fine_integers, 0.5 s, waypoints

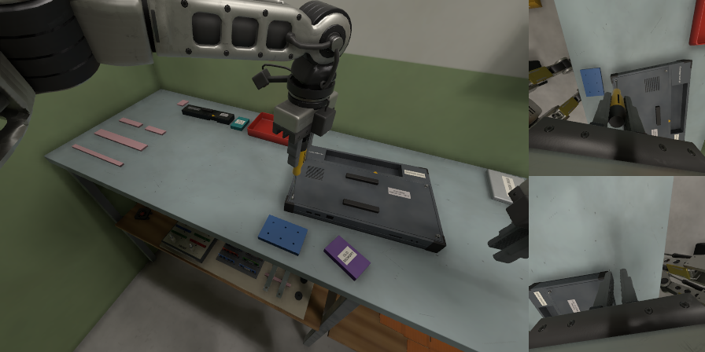R 270 -400 962, 0 0 -100, -95 31 0, 13. L 444 -78 1022, 1 1 -100, 71 -71 0, 21. Base. Camera 120 -2 1307, 69 -2 -72, -3 -100 0
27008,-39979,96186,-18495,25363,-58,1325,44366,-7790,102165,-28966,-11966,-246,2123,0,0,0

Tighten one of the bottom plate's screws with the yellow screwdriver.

27007,-39989,96210,-18495,25363,-59,1325,44300,-7766,101557,-28935,-11973,-168,1,0,-3,-3
